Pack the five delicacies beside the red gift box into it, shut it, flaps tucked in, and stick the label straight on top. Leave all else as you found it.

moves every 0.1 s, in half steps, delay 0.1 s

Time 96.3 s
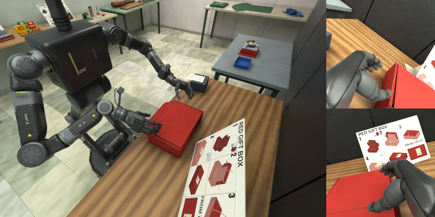C545 R484643364574556537555481419085t515496624i521597625m504597626r487597621l473596606e374636322 L530655425512537408401500487060t515491624i521416625m504416625r488415621l472413609e461623531

R434598429510528465500 L487494491
R442600436509526467500e397542578 L477490484
R467584467508522474500e445542576 L474498481
R496562500505516482500 L480508485
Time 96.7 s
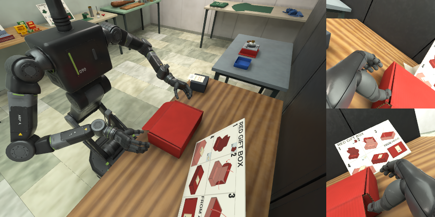C545 R473660351590536525535476409085t515497624i521597625m504597626r487597621l473596606e350645333 L528654423512537408401500487060t515491624i521416625m504416625r488415621l472413609e461623531

R522532525502508490500 L489518490
R533516533 L498518496
R534506535 L499514498
R528502531
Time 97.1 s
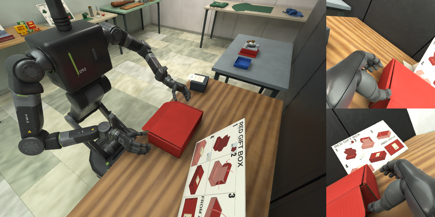C545 R476666355593530522529475408085t515497624i521597625m504597626r487597621l473596606e350651343 L526657422512537408401500487060t516491624i521416625m504416625r488415621l472413609e459626530

R515482519
R505462506 L500502496t497500500
R500446500e503492483 L500502496502500499500
R501442497e506490480 Lt496501500
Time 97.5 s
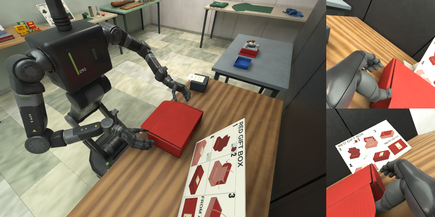C545 R479661359593530521529475408085t513496624i521597625m504597626r487597621l473596606e354653345 L525657422512537408401500487059t518490624i521416625m504416625r488415621l472413609e459626530

R501440497e509490481 Lt495501500
R503442497t504500501e510494484 Lt494501500
R505440496e514494483
R508440494t505500501e518492483 Lt493501500
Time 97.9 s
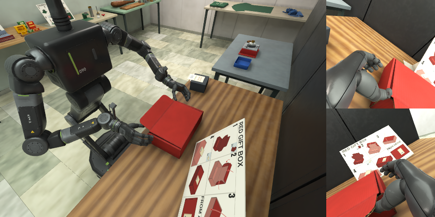C545 R479652359593530521529475408085t512496624i521597625m504597626r487597621l473596606e355651343 L526657422512537408401500487060t517491624i521416625m504416625r488415621l472413609e459626530

R509442491t503501500e522492481
R511444491t500500499e525492482 Lt493501500
R513446490e527492481
R517446488t499500500e530488480 L501502497
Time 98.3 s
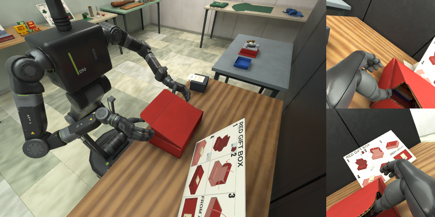C545 R481640358593530521529475408085t516497624i521597625m504597626r487597621l473596606e360650338 L525657422512537408401500487060t516491625i521416625m504416625r488415621l472413609e459626530

R519446485t499500500e533488481
R521450484e536488482
R521452484e534488482 Lt493500499
R518458487e530488484
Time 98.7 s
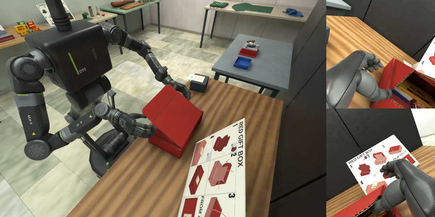C545 R484631355593530521529475408085t515497624i521597625m504597626r487597621l473596606e365648336 L526657422512537408401500487060t516491625i521416625m504416625r488415621l472413609e459626530

R511472491
hold
R501498497
hold
Rt501501501
hold
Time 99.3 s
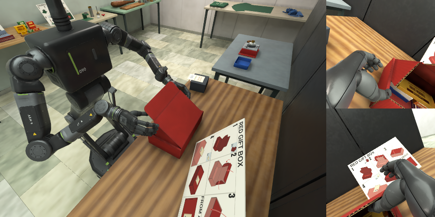C545 R486627354593530521529475408085t514496624i521597625m504597626r487597621l473596606e369646334 L526657422512537408401500487060t515491624i521416625m504416625r488415621l472413609e459626530

R501500497
R505502496t502501500 Lt493500500
hold
hold
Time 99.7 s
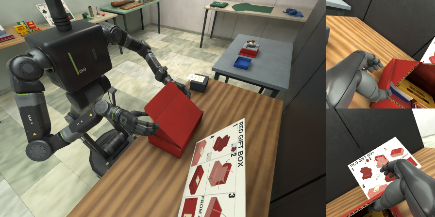C545 R486627354593530521529475408085t515497625i521597625m504597626r487597621l473596606e369646334 L526657422512537408401500487060t515491625i521416625m504416625r488415621l472413609e459626530

hold
R506490493t501500500i500498500m500498500r500497500l500498501
R511482491t500499500i500492500m500493500r500491500l500493503 Lt492500499
R517474488i500488500m500488500r500487500l500489503 L501496493
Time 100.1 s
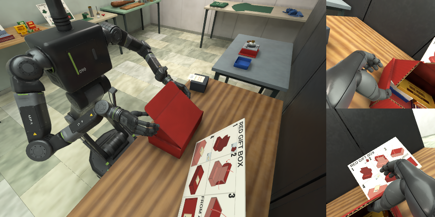C545 R487626354593530521529475408084t515496624i521596625m504596626r487595621l473595607e369646334 L525657422512537408401500487060t515491625i521416625m504416625r488415621l472413609e459626530

R515476489i500488500m500488500r500489500l500493502 L502488486
R509484491t500505501i500502500m500503500r500499500l500501500 L505488473502498499500
R504492494t500512502i500503501m500505500r500504500 L507492462t497500499
R501498497t501518502i500500501m500504500r500504500 L507496457
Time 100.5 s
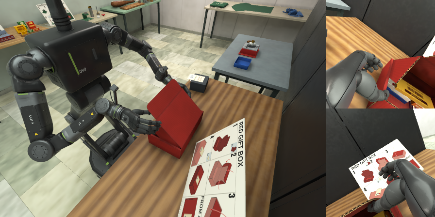C545 R489622352593530521529475408076t515497625i521587626m504588626r487585621l473589609e373645332 L526655419512538408401500487060t509491624i521416625m504416625r488415621l472413609e461626529

R498498495t501517501i500495501m500499500 L507496462499498498500t502500500
R483500482t501512500i500495500m500497500r500499500l500499500 L504498476t505500501
R465498463t501508499i500496499m500497499r500498500l500498500e457482469 Lt506500501
R452492447499498503500t501507498i500496499m500496499r500497500l500497500e440464451
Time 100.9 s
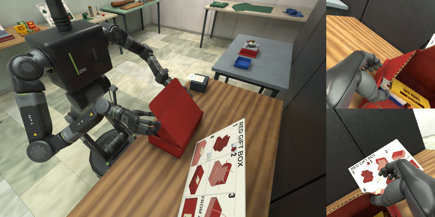C545 R488622351593530521529475408057t515514626i521584626m504588626r487588621l473590609e372645332 L528655413513537408401500486060t512491624i521416625m504416625r488415621l472413609e463630524

R452476443497494508500t500508498i500493499m500493499r500496500l500496500e443444434
R474442457492480521500t499493499i500501500m500496501e483410409
R503408479485470535500t499491500m500498501e533378395
R533398514481460546500r500499500e582366405
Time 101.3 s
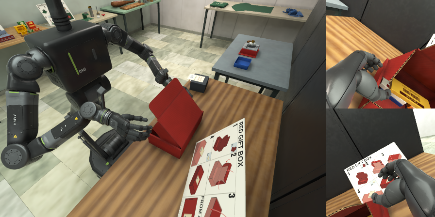C545 R481614342586541529541475412052t515515624i521581626m504583626r487584621l473585609e365629315 L527655413513537408401500486060t515491624i521416625m504416625r488415621l472413609e463630524

R551414545479458549500e612376438
R561456575482462543500e627416479
R567490593485468535500
R567518603487474530500
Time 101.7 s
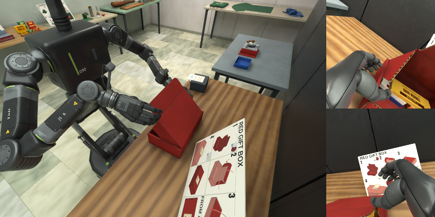C545 R490604351565564540565480426056t515511625i521583626m504583626r487583621l473585609e381613307 L528655413513537408401500486060t515491624i521416625m504416625r488415621l472413609e463630524

R570526604488476527500
R568528601489480525500e613478554
R565526598490480522500e604474558
R560524593491482519500e591476559
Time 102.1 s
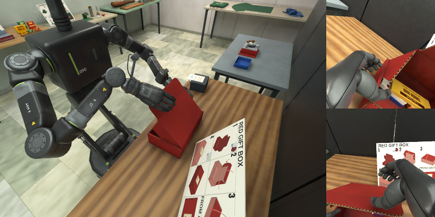C545 R504610373544579543579488440056t515511625i521583626m504583626r487583621l473585609e409608318 L528655413513537408401500486060t515491624i521416625m504416625r488415621l472413609e463630524

R553524588492484517500e581482562
R536528574495488513500
R514534560495492509500
R491540542
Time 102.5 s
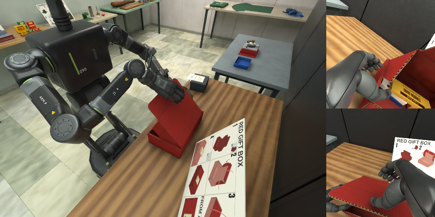C545 R511615387533584543585494447056t515512625i521583626m504583626r487583621l473585609e420606326 L528655413513537408401500486060t515491624i521416625m504416625r488415621l472413609e463630524

R474544530
R471546518498500495500
R474550514494500487500
R482548508487500477500
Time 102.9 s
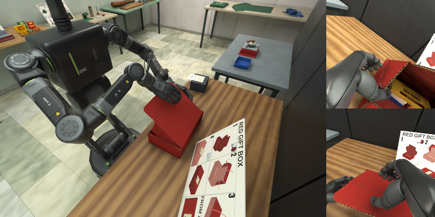C545 R507624392533585542585492448056t515512625i521583626m504583626r487583621l473585609e420610329 L527655413513537408401500486060t514491624i521416625m504416625r488415621l472413609e463630524

R489540505481500467500e472538497
R496532500476500462500e473534499
R499528498475500461500e475536503
R509532491480500465500e477536506 Lt501499500
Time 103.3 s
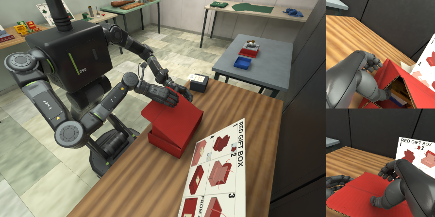C545 R506631393550581531581469450056t516512625i521583626m504583626r487583621l473585609e415618329 L527655413513537408401500486061t515491624i521416625m504416625r488415621l472413609e463630524

R520538486483500473500e479532507 L499498498
R530538480492500488500e490516507 Lt501498500
R531534477502500504500t499498500e500504504
R522520481506502508500e505496502
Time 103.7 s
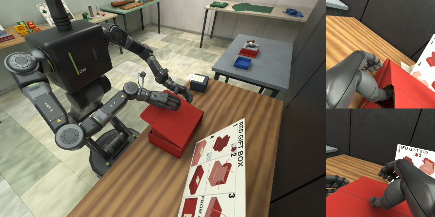C545 R510637390561575525576454454057t517510625i521583626m504583626r487583621l473585609e411623330 L527655413514537408401500486060t515491624i521416625m504416625r488415621l472413609e463630524

R512508488t497501499e504498500 Lt500501500
Re503498501 Lt500501500
Rt496504499
hold
R499488498501500502500t496505500 Lt500495500i500505500m500505500r500505500l500506500
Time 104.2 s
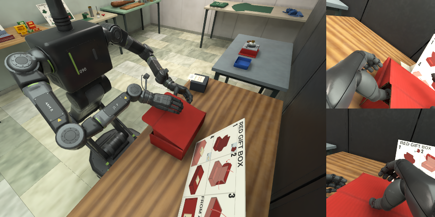C545 R513639389558577526577458452060t516508624i521583626m504583626r487583621l473585609e412623330 L528655413513537408401500486060t515491624i521416625m504416625r488415621l472413609e463630524

R499462498505500506500t496506500 Lt500489500i500511500m500511500r500511500l500511500
R503432497508500514500 L496492500498498501500t500488500i500512500m500512500r500512500l500512500
R508410494514502522500t501501501e540434491 L490480502496496500500t500489500i500507500m500507500r500510500l500505500
R517402488517502527500t502499501e548420494 L484468503490494498500t500497500m500501500l500505500
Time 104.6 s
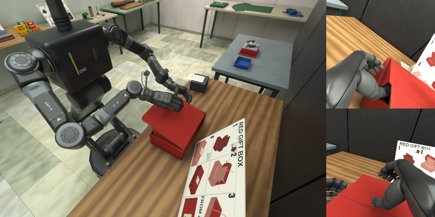C545 R513634389555578528579462451055t512513624i521583626m504583626r487583621l473585609e414619329 L527655413514537408401500485042t515482624i521425625m504425625r488424622l472423609e463630524

R528400480519502533500e550414499 L482460504490492498500t500492498i500504499m500501499r500504500l500504500
R533410476519502531500t502499500e545424506 L483458501490490498500t501485496i500509498m500505498r500501500l500503500
R532424479517502527500e538434511 L489454496496486500500t501485496i500509498m500506499e501502497
R522446486513502518500e527452510 L497452493497486499500t501489498i500507499m500505500r500504500l500504500
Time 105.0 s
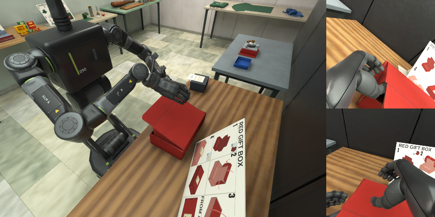C545 R518615386538584538583487446056t515512625i521583626m504583626r487583621l473585609e424602329 L525647414519531407402500480023t516470622i521434624m504430624r488430622l472428609e460632524

R511470491e514474507 L502452490500486500500t500493499i500504500m500504500r500506500l500506500
L501462493500490500500t499511503i500494502m500498501r500499500l500499500
R497496499500500500500 L499476494500494500500t499515503
Lt499516503
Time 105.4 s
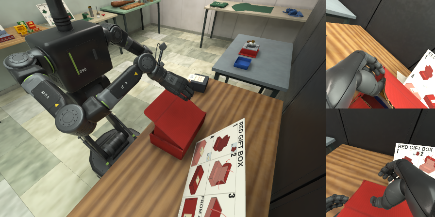C545 R520610384533585542584494445056t515511625i521583626m504583626r487583621l473585609e426598330 L525640413527531409404500471020t515469623i521435625m504433625r488433622l472431609e463632522

hold
Lt500499500i500499500
Lt500496499
Lt500495499
R496498500
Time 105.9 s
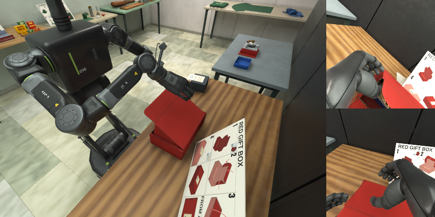C545 R520610385533585542584494445056t515511625i521583626m504583626r487583621l473585609e426598330 L525639412527531409404500471032t515477625i521431625m504431625r488430622l472428609e463632522

R494498501 Lt500499500
hold
hold
hold
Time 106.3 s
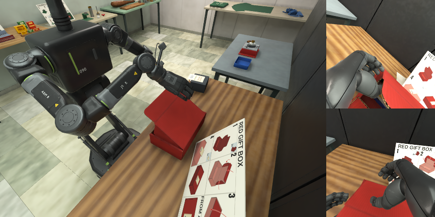C545 R520610385533585542584494445056t515511625i521583626m504583626r487583621l473585609e425599330 L525639412527531409404500471030t515476624i521431625m504431625r488430622l472428609e463632522

R496498500 L504482494500498500500t500498500i500501500r500502500l500502500
R494500501 L512468488500496500500t501493499i500504500m500502500
R492502502 L518456483499494498500t501497500i500501500m500501500
R492504502 L520456482t501492498i500504499m500503499
R492504502 L521458484t500502500i500499500m500501500
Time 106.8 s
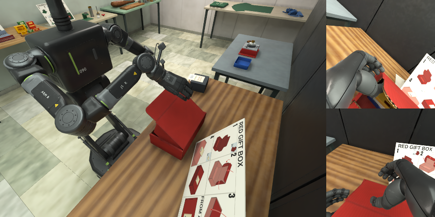C545 R519610385533585542584494445056t515511625i521583626m504583626r487583621l473585609e425599330 L528635411529531409405500469025t515472624i521433625m504432625r488432622l472430609e465632519

R492502502 L518466487
R492502502501502502500 L503492497500496500500t500504501e506500495
R492502502 L484520507497492499500t501503501e481516502
L469540514497490499500e459530506
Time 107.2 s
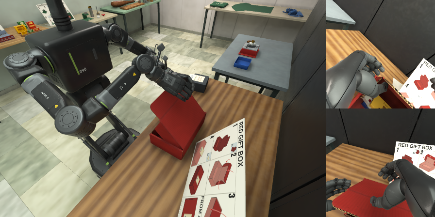C545 R518611385533585542583494445056t515511625i521583626m504583626r487583621l473585609e425600330 L531630409531531410405500468026t514474624i521433625m504433625r488432622l472430609e469631516

L467548515495490498500t500499500e446538503
R496496500 L474552510495488498500e441546492
L483556506492484497500e440550479
L496550495494484496500
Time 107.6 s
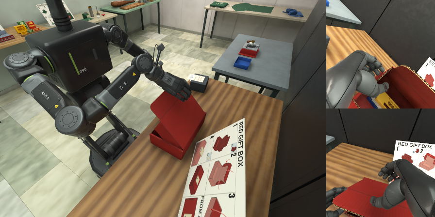C545 R517611386533585542583495445056t515511625i521583626m504583626r487583621l473585609e425600330 L526640411538527412408500460026t515474624i521432625m504433625r488432622l472430609e458640515

L507540486494486496500
L517526479497490497500
L519514480495494498500
L514504487497496499500
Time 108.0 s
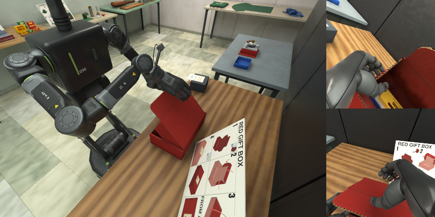C545 R517611386533585542583495445056t515511625i521583626m504583626r487583621l473585609e425600330 L528646410545524414411500453026t515474624i521432625m504433625r488432622l472430609e453646510

hold
L499496498
hold
R497498499
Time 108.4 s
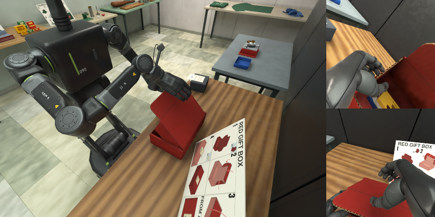C545 R518611386533585542583495445056t515511625i521583626m504583626r487583621l473585609e425600330 L530647408547523415412500452026t515474624i521432625m504433625r488432622l472430609e453647507

hold
Lt500497500i500503500m500502500r500503500l500503500
L498500501t500495500i500505500m500505500r500505500l500505500
L499502503t500495500i500505500r500505500l500505500
L498504505t500495500i500505500m500505500r500505500l500505500
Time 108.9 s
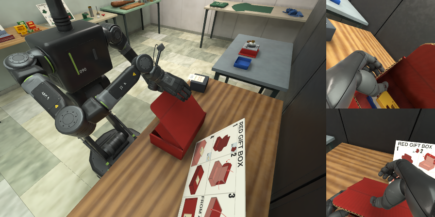C545 R518612386533585542583495445056t515511625i521583626m504583626r487583621l473585609e425600330 L530647408547522415412500452020t515471624i521435626m504436625r488436622l472434609e453647507

L497504503t500496500i500499500m500505500r500505500l500505500
Lt500496500m500505500r500505500l500505500
Lt500496500i500498500m500502500r500505500l500505500
L497498499t500495500m500499500r500505500l500505500
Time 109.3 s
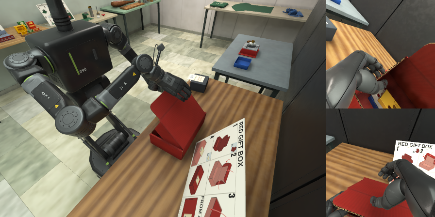C545 R518611386533585542583495445056t515511625i521583626m504583626r487583621l473585609e425600330 L530648409547522415412500452012t515465624i521436626m504441626r488442622l472440609e453647507

Lt500495500r500505500l500505500
Lt500495500r500505500l500505500
Lt500495498i500504499m500503499r500500499l500499500
Lt502483493i500510497m500506498r500499499
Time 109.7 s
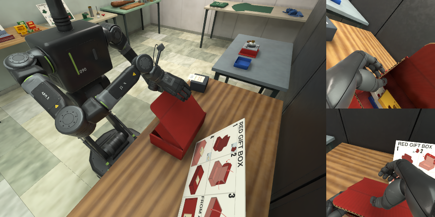C545 R518611386533585542583495445056t515511625i521583626m504583626r487583621l473585609e425600330 L530648409547523415412500452010t515462625i521435626m504439626r487445622l472444610e453647507

R496500502 Lt503473487i499515495m501509497
R486510508 L500496500t503475488i499514495m501510496r501504498
R475522518 L499494498t502479489r501506498l500502499
R470534520 L499492498m500511495
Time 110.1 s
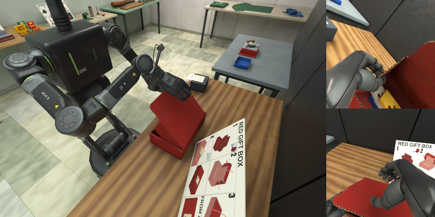C545 R516613387533585542583495445056t515511625i521583626m504583626r487583621l473585609e424601330 L530648409548523415413500451001t516456622i521440624m504440625r487445621l473442609e453648507

R470540520499500498500 Lt502479490
R473546517497500493500 L497490499r501503499
R475548513491500484500t499499500 L497492499
R483544510484500474500 L497492499
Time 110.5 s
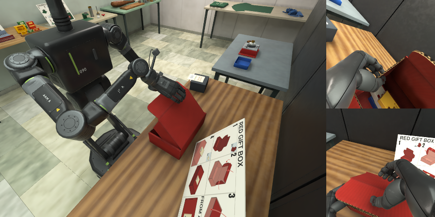C545 R512619390534585541583493445055t516513624i521583626m504583626r487583621l473585609e422606330 L530648409548523415413500451000t515456622i520441624m503441625r487445621l472443609e453648507

R488540508477500469500t498497500e477536497
R493538503474500463500t497496500e477536497
R497536499474500463500
R507540492480500470500t496495500
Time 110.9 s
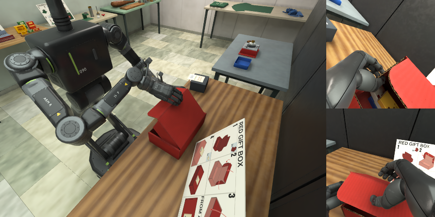C545 R511626391552580529579468447054t517514624i521583626m504583626r487583621l473585609e417614329 L530648409548523415413500451000t515456622i520441624m503441625r488445621l472443609e453648507

R518542487486500480500
R528540479496500495500
R528532479505500506500t496498500
R518520483t496500500
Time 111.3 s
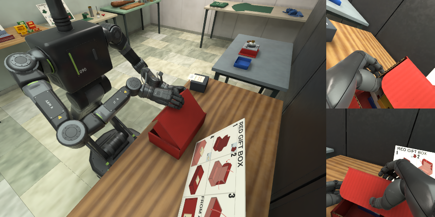C545 R515633388559577525576458450059t516508624i521583626m504583626r487583621l473585609e415618330 L530648409548523415413500451000t515456622i520441624m503441625r488445621l472443609e453648507

R508510490t495502500
Lt503480490r500504498l500499500
Rt496504500
Rt496505500
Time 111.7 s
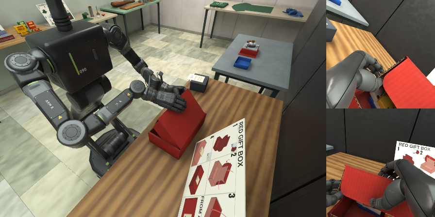C545 R516635387557578527577461449060t515507624i521583626m504583626r487583621l473585609e416618330 L530648409548523415413500451000t515456622i520441624m503441625r488445621l473444609e453648507

Lt501490496i500506498m501505498r500502499
Rt496505500 Lt499500500i500500501m500500501r501500500l500501500
Rt496505500 Lt500501500i500499500m500499500r500499500l501500500
Rt499505500i500498500m500498500r500495500l500495500 Lt500501500i500499500m500498500r500498500l500499500
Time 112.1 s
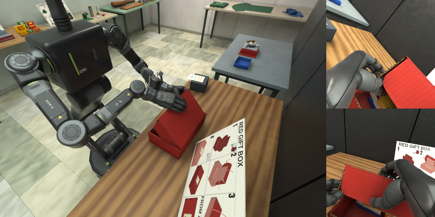C545 R516635387557578527577461449058t515509625i521583626m504583626r487583621l473585609e415618330 L530647409548523415413500451002t515457623i520440625m503441625r487445621l472443609e453648507

Rt500507499i500497499m500497499r500494500l500494500 L497498499500502500500t500501499i500498499m500498499r500497500l500497500
Rr500499500 Lt500502500i500498500m500497500r500497500l500496500
Ri500498500r500499500 Lt500513501i500490500m500492500r500490500l500491500
Lt500519502i500485501m500487500r500488500l500485501
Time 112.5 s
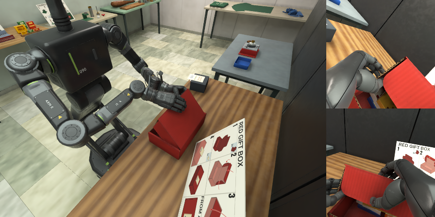C545 R516635387557578526577461449055t516510624i521580625m504581625r488582622l473580609e415618330 L530647409547522414412500452006t515459622i520438624m503438625r488442621l472441609e453647507

Rr500499500 Lt500521502m501488500r500489500l500486501
Rt499505500i500501500m500499500 Lt501518501i501494500r500490500l500489500
Rt499503500m500500501 Lt502513500i501500500
Rt499502500i500502500 Lt502509499
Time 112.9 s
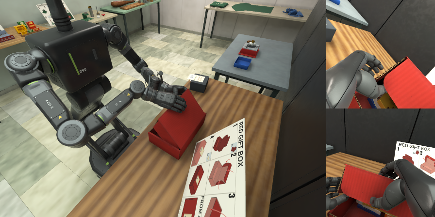C545 R516635387557578526577461449055t516510624i521579625m504581625r488582622l473580609e415618330 L530647409547522414412500452041t514480624i521424625m504425625r487429621l472425610e453647507

Rt499502500 Li500501500l500499500
Rt499501500i500502500m500500499 Lt501502500
Lt501499500
Lt501497501
L500500500t501496501
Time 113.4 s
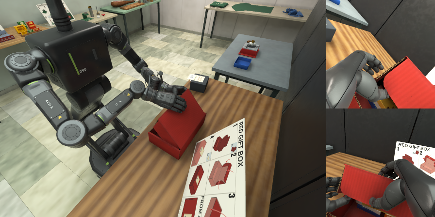C545 R516635387557578526577461449058t517508624i521582625m504581625r488582622l473580609e415618330 L530647409547522414412500452048t515488624i521425625m504424625r487425621l472422609e453647507

Rt499505500i500499500 L501502502t501496501
Rt499506500i500498500m500499500 L499508507503500501500t501495500
L495518513504500500500
L489522518509500500500t500497500e495490522
